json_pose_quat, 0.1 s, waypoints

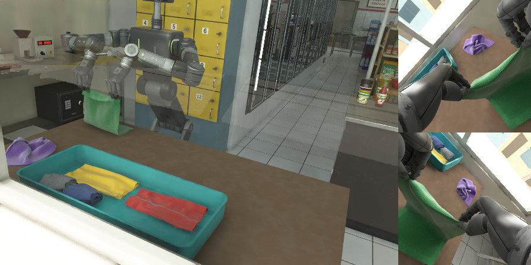R 506 -54 1015, -4 -1 -100, 99 14 -5, 0, tips 17 37 125, 21 50 126, 6 50 125, -12 47 122, -28 49 110. L 506 124 1015, -4 0 -100, -99 14 4, 0, tips 14 -39 125, 22 -53 126, 1 -50 126, -12 -47 122, -28 -49 109. Base. Camera 1634 1128 1463, -83 -40 -38, -46 88 9
{"right": {"position": [0.506, -0.054, 1.015], "rotation": [0.014, -0.654, -0.756, 0.018], "gripper": 0.000, "thumb": [0.017, 0.037, 0.125], "index": [0.021, 0.050, 0.126], "middle": [0.006, 0.050, 0.125], "ring": [-0.012, 0.047, 0.122], "little": [-0.028, 0.049, 0.110]}, "left": {"position": [0.506, 0.124, 1.015], "rotation": [0.015, 0.655, -0.755, -0.015], "gripper": 0.000, "thumb": [0.014, -0.039, 0.125], "index": [0.022, -0.053, 0.126], "middle": [0.001, -0.050, 0.126], "ring": [-0.012, -0.047, 0.122], "little": [-0.028, -0.049, 0.109]}, "base": [0.000, 0.000, 0.000]}

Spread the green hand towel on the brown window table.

{"right": {"position": [0.547, -0.054, 0.975], "rotation": [0.007, -0.655, -0.756, 0.007], "thumb": [0.019, 0.073, 0.105], "index": [0.019, 0.029, 0.115], "middle": [0.005, 0.041, 0.120], "ring": [-0.012, 0.048, 0.122], "little": [-0.028, 0.050, 0.109]}, "left": {"position": [0.547, 0.124, 0.973], "rotation": [0.006, 0.655, -0.755, -0.009], "thumb": [0.020, -0.079, 0.104], "index": [0.018, -0.029, 0.115], "middle": [0.005, -0.041, 0.119]}, "base": [0.000, -0.001, 0.000]}
